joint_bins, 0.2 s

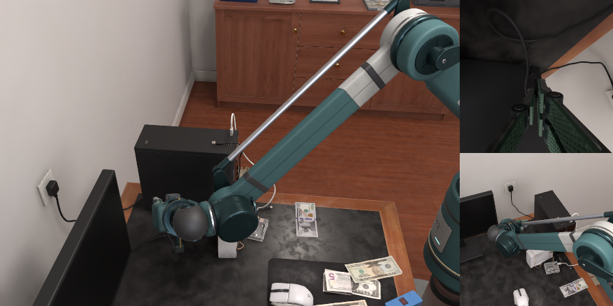R joints -24 49 132 -54 82 97, 1039 190 134, 46 -68 -58, 88 44 18, 4. Torso joints 93. Camera 735 1076 1065, 9 -78 -62, -99 -11 0

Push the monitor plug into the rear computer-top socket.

127 135 129 116 137 124 0 128
